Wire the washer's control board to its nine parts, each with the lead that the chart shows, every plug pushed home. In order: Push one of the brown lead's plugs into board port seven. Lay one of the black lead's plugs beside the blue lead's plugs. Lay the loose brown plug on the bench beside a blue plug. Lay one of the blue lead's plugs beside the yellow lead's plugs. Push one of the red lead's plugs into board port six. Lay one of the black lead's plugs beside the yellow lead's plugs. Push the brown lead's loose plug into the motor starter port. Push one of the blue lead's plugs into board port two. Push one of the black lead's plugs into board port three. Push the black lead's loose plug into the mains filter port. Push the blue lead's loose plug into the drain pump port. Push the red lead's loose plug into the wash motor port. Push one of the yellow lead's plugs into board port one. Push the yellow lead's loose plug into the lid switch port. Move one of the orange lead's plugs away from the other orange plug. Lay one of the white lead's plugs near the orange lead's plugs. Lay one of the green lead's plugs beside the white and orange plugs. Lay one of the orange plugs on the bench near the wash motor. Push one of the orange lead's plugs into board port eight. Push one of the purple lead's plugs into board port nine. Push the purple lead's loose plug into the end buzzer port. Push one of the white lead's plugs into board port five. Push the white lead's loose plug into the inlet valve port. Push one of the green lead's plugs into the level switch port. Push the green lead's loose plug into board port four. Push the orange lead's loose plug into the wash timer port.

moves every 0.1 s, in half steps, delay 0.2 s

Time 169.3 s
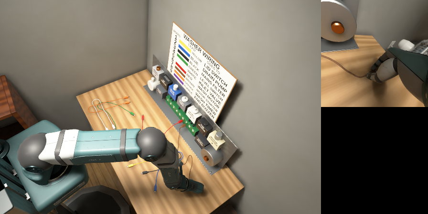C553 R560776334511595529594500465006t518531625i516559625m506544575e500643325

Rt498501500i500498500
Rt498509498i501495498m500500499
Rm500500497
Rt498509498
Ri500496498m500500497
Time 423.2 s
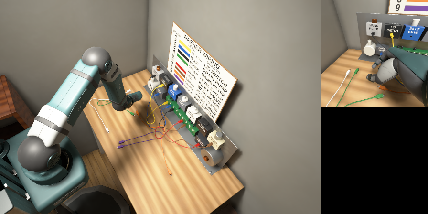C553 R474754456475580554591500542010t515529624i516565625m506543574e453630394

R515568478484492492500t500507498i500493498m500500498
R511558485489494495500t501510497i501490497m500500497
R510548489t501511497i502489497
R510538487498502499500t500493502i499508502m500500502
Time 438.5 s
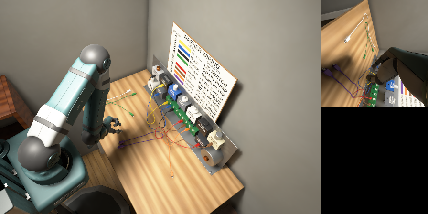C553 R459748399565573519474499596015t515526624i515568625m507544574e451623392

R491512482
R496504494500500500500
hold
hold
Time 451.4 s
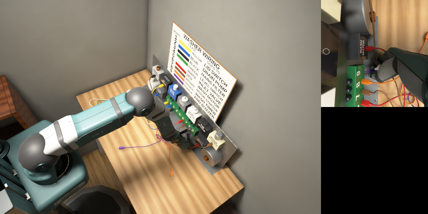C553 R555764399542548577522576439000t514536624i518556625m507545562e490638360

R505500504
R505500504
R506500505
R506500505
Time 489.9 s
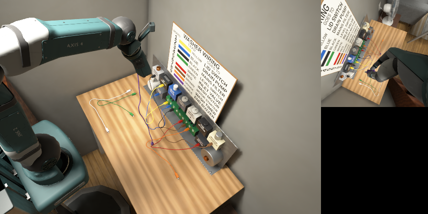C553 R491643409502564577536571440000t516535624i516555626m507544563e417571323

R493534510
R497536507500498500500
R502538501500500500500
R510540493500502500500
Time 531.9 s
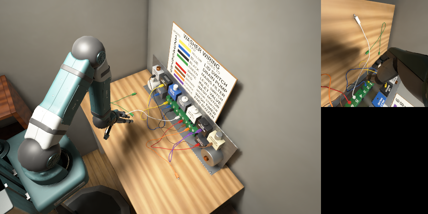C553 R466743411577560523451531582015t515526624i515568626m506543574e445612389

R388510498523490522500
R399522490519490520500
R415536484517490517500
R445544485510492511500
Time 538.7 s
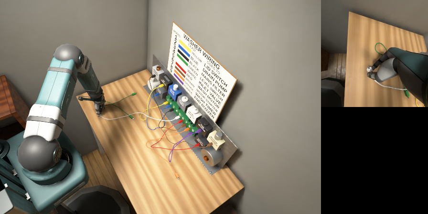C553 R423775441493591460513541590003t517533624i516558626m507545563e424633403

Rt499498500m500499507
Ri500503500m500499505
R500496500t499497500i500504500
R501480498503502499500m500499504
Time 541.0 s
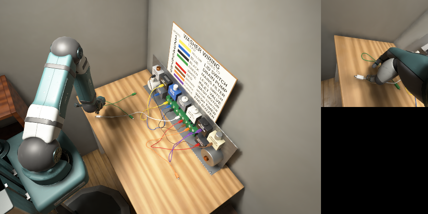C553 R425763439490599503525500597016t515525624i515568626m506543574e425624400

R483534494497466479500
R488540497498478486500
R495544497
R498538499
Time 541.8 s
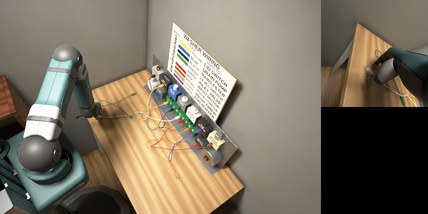C553 R422777438507600500498500600012t515527624i515565626m506544574e422636404

R500498500i500495500
Rt500503500
Rt500504500i501496500
Ri501495500
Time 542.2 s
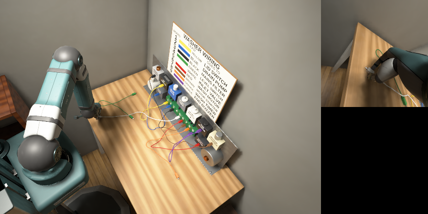C553 R422777438507600500498500600005t515531624i516559625m506544574e422636404

Rt500501500i500498500
Rt501506498i501493497m500500499
Rt501512496i502488495m500500497
Rt501515495i502485494
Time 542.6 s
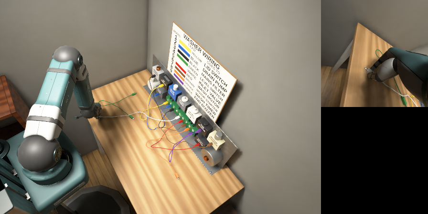C553 R422777438507600500498500600003t515533625i516557626m506544574e422636404

Rt501515495m500500497
Rt501515495m500500497
Ri503486494m500500497
Rm500500497
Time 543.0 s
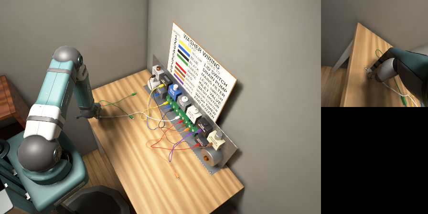C553 R422777438507600500498500600001t515534624i516555625m506544571e422636404

hold
Rm500500497
hold
Rt502513496i501487495m500500497
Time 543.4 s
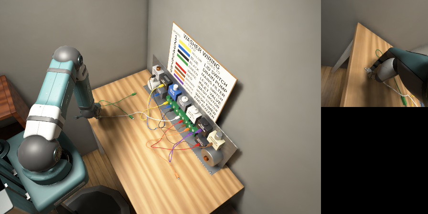C553 R422777438507600500498500600001t515534624i518555625m506544568e422636404

R500500500500506504500t502511497i500490497m500500497
R502500501500512509500t502509497i500492497
R504500502500520513500t502508498i501492498m500501498
R504500502502526519500t501507498i501493498
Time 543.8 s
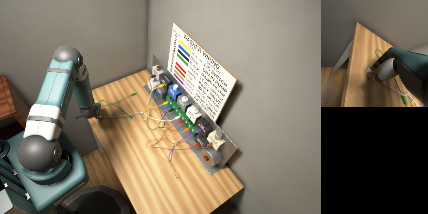C553 R422777438504600500502500600001t515534624i516556625m506544564e422636404

R504500502504530520500t501506498i501494498m500501500
R504500500504530520500m500500501
R504502500504528520500t501506499
R504502500506528520500i501495498m500499501
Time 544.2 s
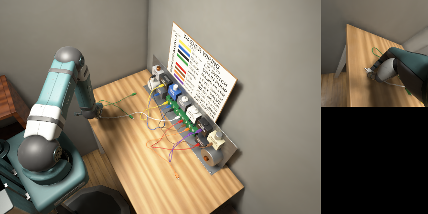C553 R422777438490600502522500597002t516533624i516556626m506545563e424637404

R504502500508530521500t501505499m500500501
R504502500509528519500m500500501
R505502498510528520500m500500501
R505502498510528520500
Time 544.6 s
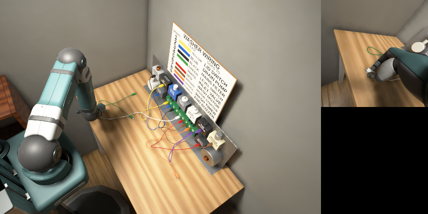C553 R422777438478597509540500592002t516533624i516556625m506545564e425638405

R504502497512526521500m500500501
R504502497515526520500
R504504497515524520500
R504504497517524519500
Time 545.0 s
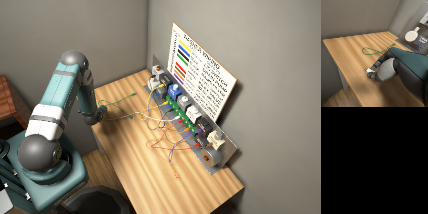C553 R422777439467592522557500582002t516533624i516556625m506545565e426641405

R504504495519522520500
R504504495519522520500
R504506497521520521500
R504506497524520520500
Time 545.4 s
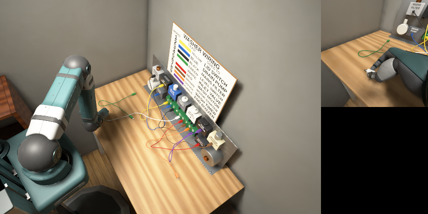C553 R423777439459581542571500570002t516533624i516556625m506545565e427649406

R504506497524518520500
R502506496525516518500
R502506496522512515500
R502508496517508510500
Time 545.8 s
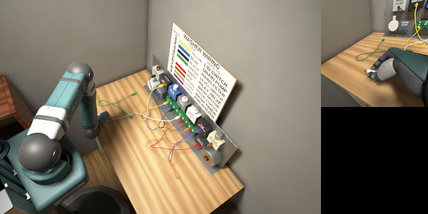C553 R423778439455566560580500560002t516533624i516556625m506545565e428659406

R503508499510504507500
hold
R500504500500500500500
R500504500
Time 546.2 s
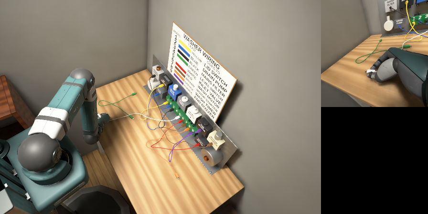C553 R423778439454559567582500557002t517533624i516556625m506545565e428664406

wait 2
Rt499512496i501490497m500499501
Rt501520493i503482493
Rt501526489i504476489m500500499
R500500500m500501498
R503480499498502504500m500501498
R507456499498506508500m500501498
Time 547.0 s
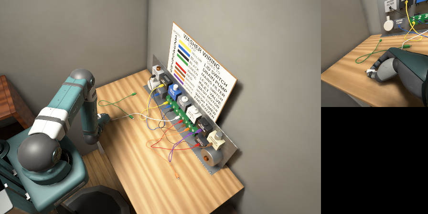C553 R423779439454559567582500557000t517535624i517555625m506544565e428665406

R517430497498514519500t503524490i503476488
R529414496494524531500
R537404495495530539500
R545402494496534542500
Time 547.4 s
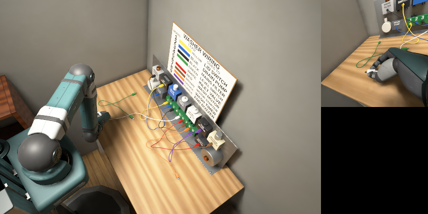C553 R425770438453556568585506553000t515535624i518556625m506545563e429656406

R558408494496540542500
R572420492496544542500
R586434492498548541500
R593442491499550539500
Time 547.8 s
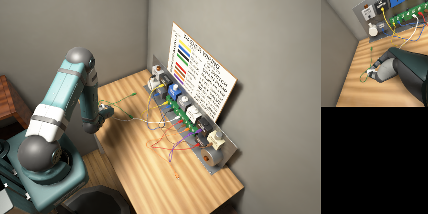C553 R434750438457545578589534530000t515535624i517556625m506545563e435632401

R597448490500550538500
R597448490501550536500
R597448490501550536500
R599452491503550537500t505524490
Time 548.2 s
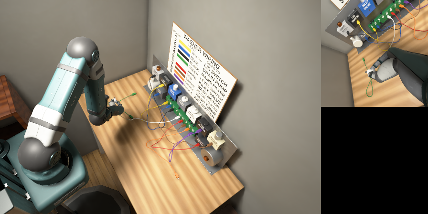C553 R456735436477534591578562496000t515535624i517556625m506545563e445612389

R604464489504552535500
R608480487504552533500
R609500485505552531500
R608516487506550529500
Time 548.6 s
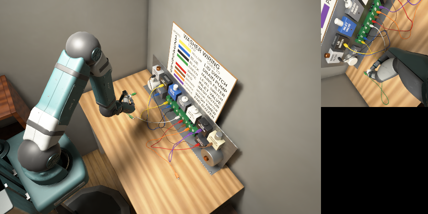C553 R474727435500530595557578475000t516535624i517556625m506545563e449603380

R603526493504542524500
R596526503503534517500
R585524516502522510500
R578522528500514504500
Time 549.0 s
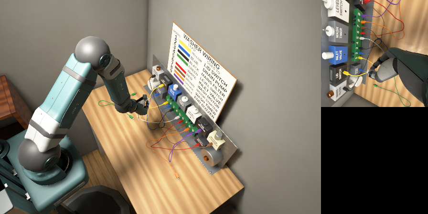C553 R499730433529529591526589463001t516535624i517556625m506545563e459606376

R569520532499508502500
R558516532500506500500
R545510526
R534504518500502500500
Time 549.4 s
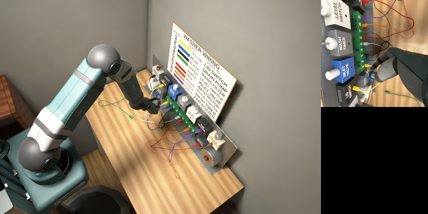C553 R515735439537530588519590462001t517535624i517556625m506545563e464614378

R528500515
R526500515500502500500
R516500508
hold
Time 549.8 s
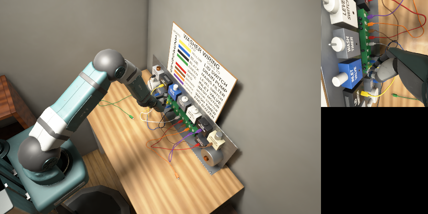C553 R522735443538530588518590462001t517535624i517555625m506545563e466617379

hold
hold
hold
hold
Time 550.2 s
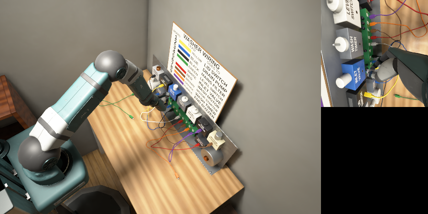C553 R523735444538530588518590461001t517535624i517555625m506545563e466618379

R500500500
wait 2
R504500502498502504500
R506498505497504507500
R506498505
R506498505
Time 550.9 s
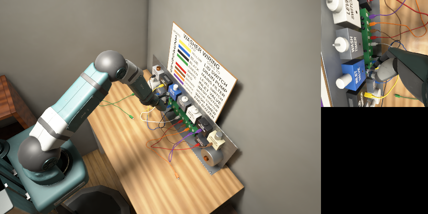C553 R524735444539531587515590460001t517535624i517555625m506545563e466618379

R507500503
R506498505
R506498505
R507496508
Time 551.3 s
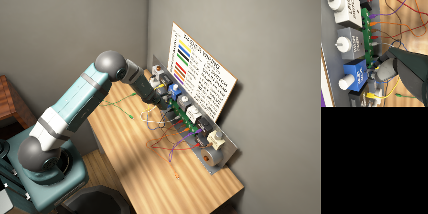C553 R525735445539532586515590460000t517535624i517556625m506545563e467618379

R511496510
R513496510
R514496513
R516496514
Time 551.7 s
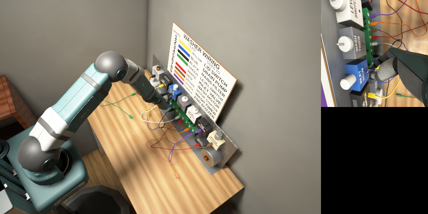C553 R526735446539533586514590459000t517535624i517556625m506545563e467619379

R516496514
R517496517
hold
hold
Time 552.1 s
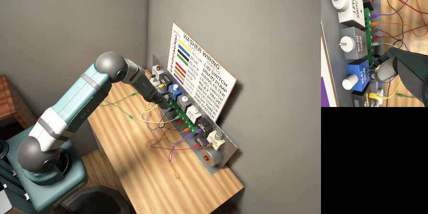C553 R528735447539533586514590459000t516536623i517556625m506545563e467619379

R510496511t502523491i505474488
hold
R508496511
R504498506500500500500
R501500503t502517494i504480492
R502502501t500506498i501493498
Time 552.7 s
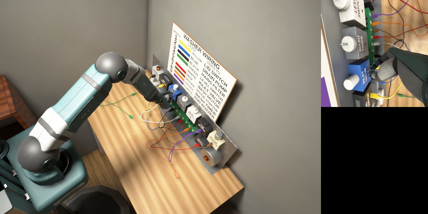C553 R528735447539533586514590459000t515537623i516557626m506545563e467619379

R502500501t499499500i499501500
Rt499497500i496503500
Rt500496500i498505500
Rt501494500i498507499m500498503
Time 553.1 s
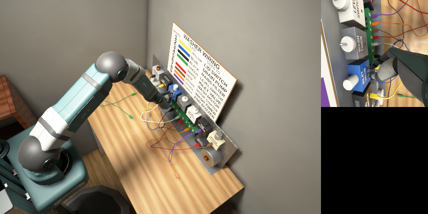C553 R528735447539533586514590459003t515534624i517558626m506545563e467619379

Rt500496500m500499504
R500500500i499503500m500499507
R499498497m500500504
R487494485i500499500
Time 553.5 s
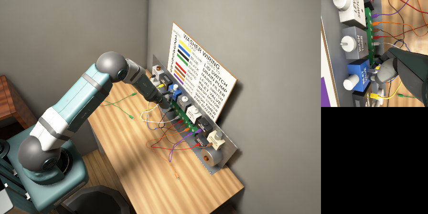C553 R528735447539533586514590459011t515529624i515565625m507544568e467619379

R473486472m500500502
R462482464
R452480462500498500500m500500502
R434478458500496500500m500500502
